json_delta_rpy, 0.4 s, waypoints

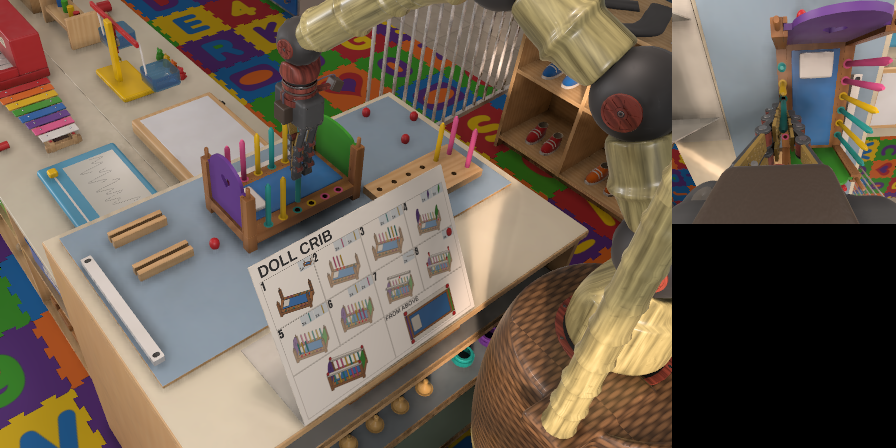R 664 192 174, 1 0 -100, 100 9 1, 9. Base. Camera -225 736 1037, 58 -42 -70, -55 -84 5

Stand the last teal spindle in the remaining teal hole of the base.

{"arm": {"position": {"x": -0.6, "y": -0.3, "z": -13.9}, "rotation": {"roll": 0.1, "pitch": 0.0, "yaw": 0.0}, "grip": 0.00}, "base": {"forward": 0.0, "left": -0.2, "turn_left": 0.0}}
